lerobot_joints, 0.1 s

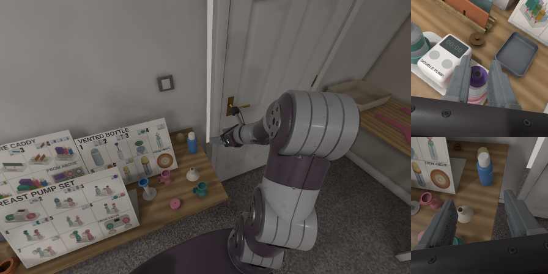R joints 32 0 13 130 90 37 50, 443 -268 318, 73 26 -64, 35 -94 1, 64. L joints 70 55 21 65 103 33 49, 391 742 136, 72 41 -57, 50 -87 1, 26. Torso joints 748. Base. Camera 17 -28 806, 65 -27 -71, -38 -93 0
{"right_j1.pos": 32.3, "right_j2.pos": 0.5, "right_j3.pos": 12.5, "right_j4.pos": 130.2, "right_j5.pos": 90.0, "right_j6.pos": 37.5, "right_j7.pos": 50.1, "right_grip.pos": 69, "left_j1.pos": 69.7, "left_j2.pos": 54.6, "left_j3.pos": 20.6, "left_j4.pos": 65.1, "left_j5.pos": 103.0, "left_j6.pos": 33.0, "left_j7.pos": 49.5, "left_grip.pos": 28, "t1.pos": 747.6, "forward.pos": 0.0, "left.pos": 0.0, "turn_left.pos": 0.0}

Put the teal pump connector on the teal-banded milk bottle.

{"right_j1.pos": 32.4, "right_j2.pos": 0.5, "right_j3.pos": 12.5, "right_j4.pos": 130.2, "right_j5.pos": 89.9, "right_j6.pos": 37.6, "right_j7.pos": 50.1, "right_grip.pos": 69, "left_j1.pos": 70.3, "left_j2.pos": 50.7, "left_j3.pos": 20.9, "left_j4.pos": 68.3, "left_j5.pos": 101.9, "left_j6.pos": 33.3, "left_j7.pos": 50.3, "left_grip.pos": 28, "t1.pos": 747.7, "forward.pos": 0.0, "left.pos": -0.1, "turn_left.pos": 0.0}
